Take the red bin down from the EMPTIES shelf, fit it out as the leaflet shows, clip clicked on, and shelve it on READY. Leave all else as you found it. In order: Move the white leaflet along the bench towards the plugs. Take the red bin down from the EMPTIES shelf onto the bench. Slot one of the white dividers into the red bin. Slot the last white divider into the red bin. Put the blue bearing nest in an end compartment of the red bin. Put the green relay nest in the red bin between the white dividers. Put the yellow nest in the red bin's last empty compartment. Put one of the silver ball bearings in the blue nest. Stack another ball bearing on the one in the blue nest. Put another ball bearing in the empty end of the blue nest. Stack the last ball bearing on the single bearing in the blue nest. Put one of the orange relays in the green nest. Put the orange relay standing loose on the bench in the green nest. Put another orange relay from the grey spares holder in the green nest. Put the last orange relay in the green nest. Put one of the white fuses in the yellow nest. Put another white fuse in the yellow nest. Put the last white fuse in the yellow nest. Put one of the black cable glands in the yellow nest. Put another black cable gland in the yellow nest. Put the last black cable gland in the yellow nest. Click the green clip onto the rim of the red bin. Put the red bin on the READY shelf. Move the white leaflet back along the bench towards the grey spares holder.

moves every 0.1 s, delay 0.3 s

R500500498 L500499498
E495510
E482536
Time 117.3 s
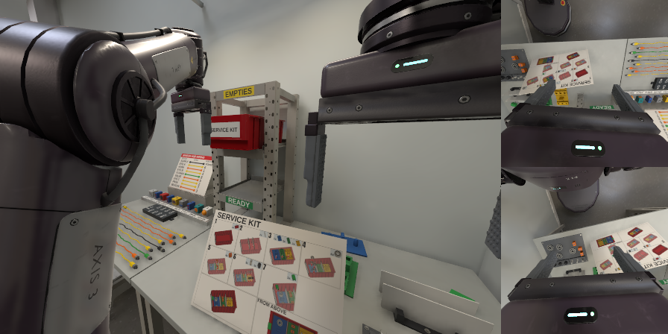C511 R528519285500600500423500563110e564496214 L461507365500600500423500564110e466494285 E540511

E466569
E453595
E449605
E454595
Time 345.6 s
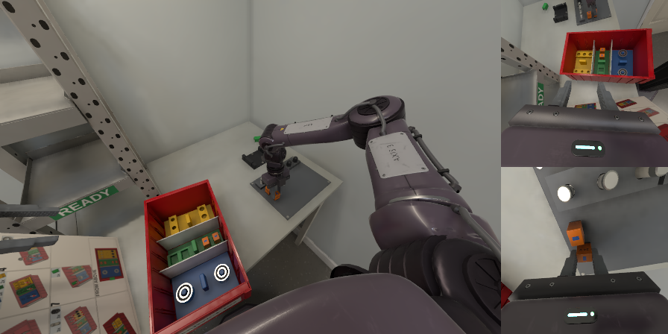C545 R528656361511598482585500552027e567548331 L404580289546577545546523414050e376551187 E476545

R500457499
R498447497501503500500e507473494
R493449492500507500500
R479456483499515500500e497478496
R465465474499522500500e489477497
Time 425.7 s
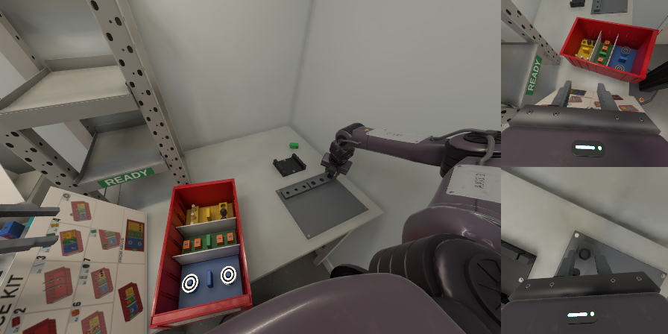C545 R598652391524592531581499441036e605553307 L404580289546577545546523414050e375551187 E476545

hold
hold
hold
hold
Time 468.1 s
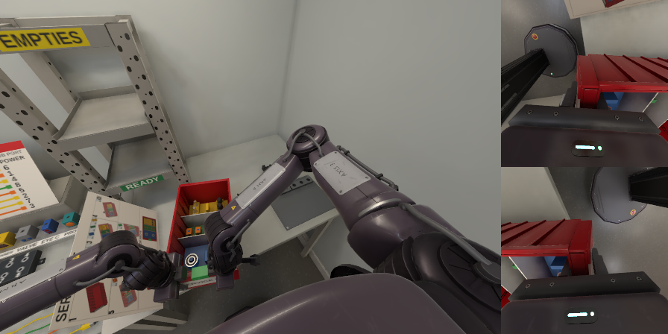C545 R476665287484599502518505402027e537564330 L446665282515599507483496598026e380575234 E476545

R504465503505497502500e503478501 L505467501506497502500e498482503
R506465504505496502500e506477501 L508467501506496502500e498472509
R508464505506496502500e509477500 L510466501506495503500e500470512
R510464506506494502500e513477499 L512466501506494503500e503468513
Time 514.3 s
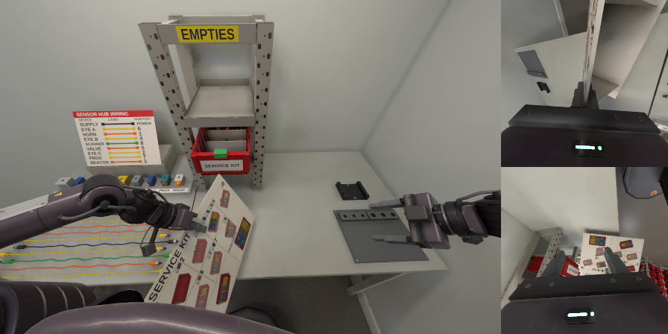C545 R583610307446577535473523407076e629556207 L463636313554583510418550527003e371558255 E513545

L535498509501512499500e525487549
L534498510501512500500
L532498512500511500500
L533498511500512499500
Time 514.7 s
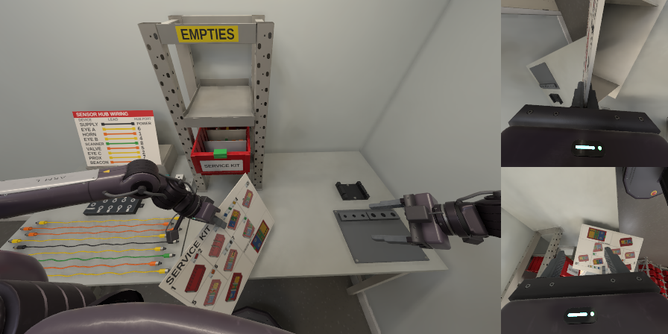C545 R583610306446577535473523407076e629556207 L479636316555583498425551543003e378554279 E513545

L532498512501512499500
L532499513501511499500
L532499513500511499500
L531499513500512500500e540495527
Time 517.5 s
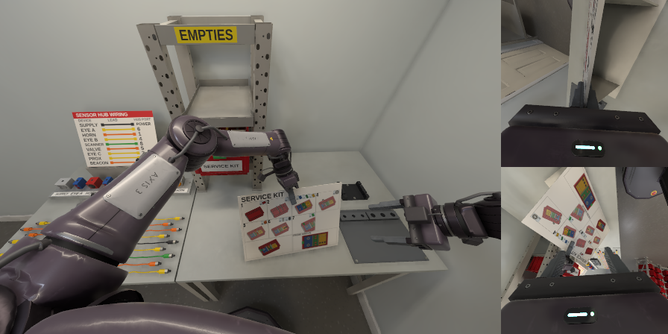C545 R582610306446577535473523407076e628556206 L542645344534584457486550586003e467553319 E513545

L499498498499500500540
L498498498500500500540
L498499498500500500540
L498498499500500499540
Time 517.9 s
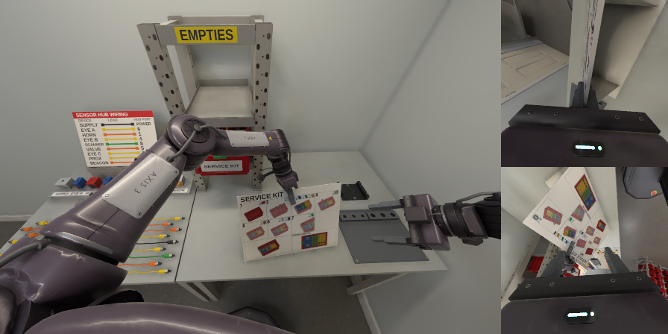C545 R582610306446577535473523407076e628556206 L541645344534584457486550586003e466553319 E513545

L498499498500500499538
L498500498500500500500
hold
L498499499
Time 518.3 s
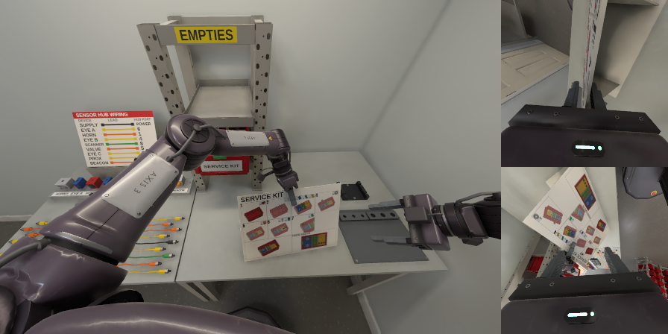C545 R582610306446577535473523407076e628556206 L541645344534583457487550586028e466553319 E513545

hold
L494489504
L488475511
L485465515
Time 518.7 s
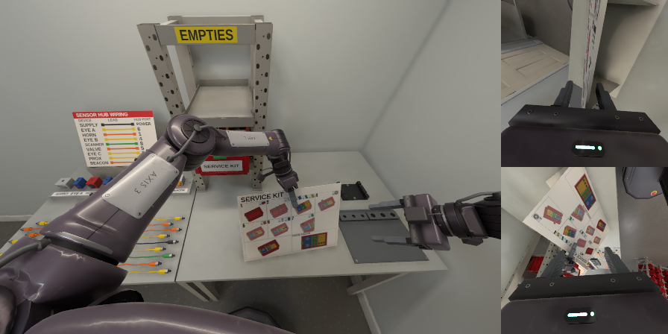C545 R582610306446577535473523407076e628556206 L541645344534584457487550586044e466553319 E513545

L485463514
L488460508
L493457498e492473497
L497458491
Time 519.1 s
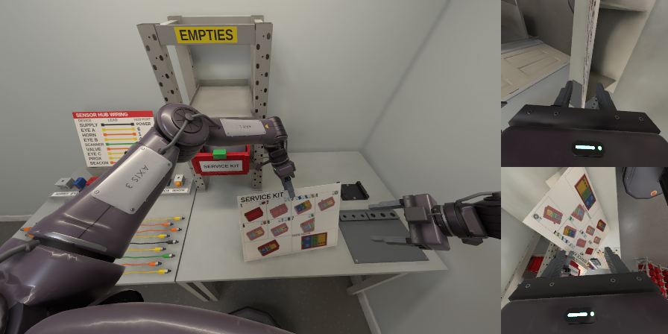C545 R582610306446577535473523407076e628556206 L537634349534584457487550586044e464548319 E513545

L497462490
L498471491
L499482494
L499491497
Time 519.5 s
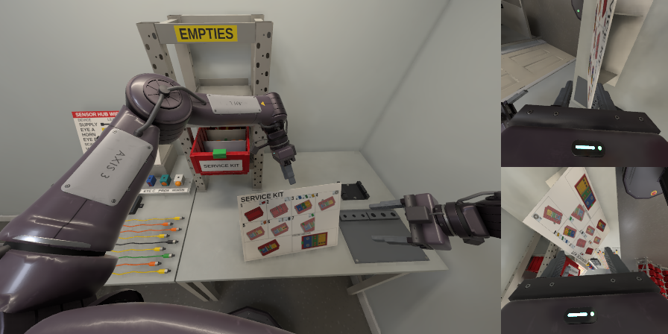C545 R582609306446576535473523407076e628556206 L535615349534584457487550586044e459535318 E513545

hold
hold
L498499498
hold
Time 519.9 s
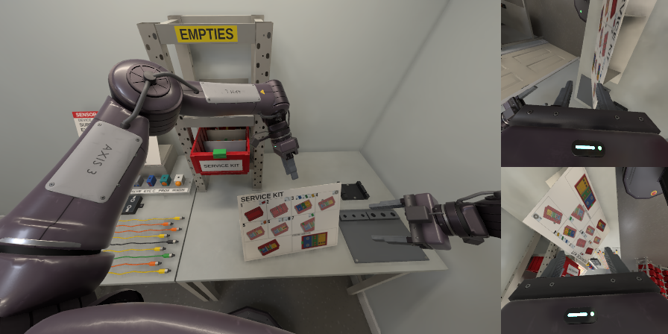C545 R582609306446577535473523407076e628556206 L535609347534584457487550586044e457530317 E513545

hold
hold
hold
hold
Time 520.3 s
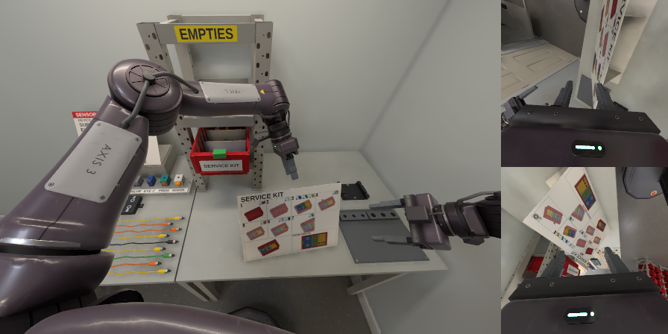C545 R582609306446577535473523407076e628556206 L535608347534584456487550586044e457530317 E513545

hold
hold
hold
hold
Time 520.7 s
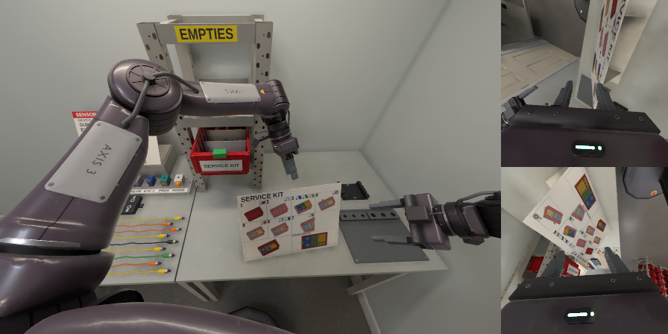C545 R582609306446577535473523407076e628556206 L535608347534584457487550586044e457530317 E513545

hold
hold
hold
hold
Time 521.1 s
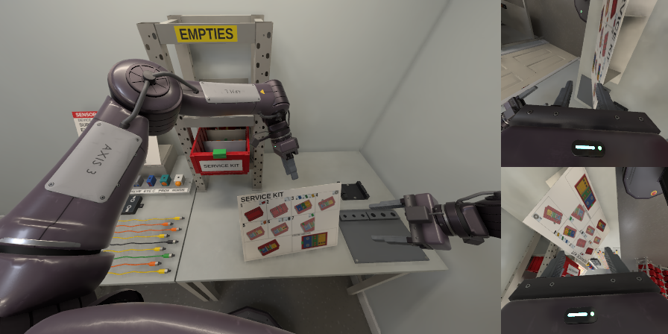C545 R582609306446577535473523407076e628556206 L535608347534584457487550586044e457530317 E513545

done
